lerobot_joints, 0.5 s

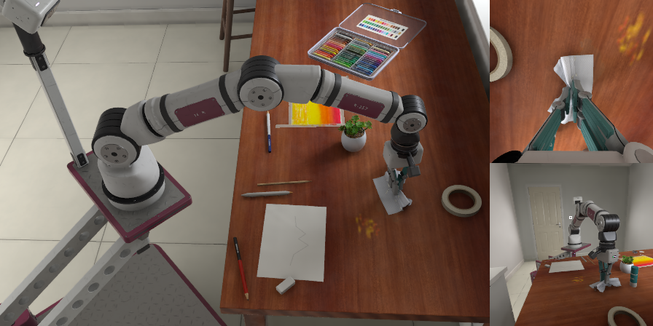R joints 41 61 -1 51 1 67 -103, 835 -464 38, 0 -1 -100, -87 49 0, 3. Torso joints 338. Camera -1 -1014 1162, 38 57 -73, 78 -62 -7
{"j1.pos": 40.7, "j2.pos": 61.1, "j3.pos": -1.5, "j4.pos": 51.5, "j5.pos": 0.8, "j6.pos": 67.3, "j7.pos": -102.5, "grip.pos": 2, "t1.pos": 338.1}

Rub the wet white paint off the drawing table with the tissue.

{"j1.pos": 41.8, "j2.pos": 62.5, "j3.pos": -1.4, "j4.pos": 49.1, "j5.pos": 0.8, "j6.pos": 68.2, "j7.pos": -103.4, "grip.pos": 4, "t1.pos": 338.1}
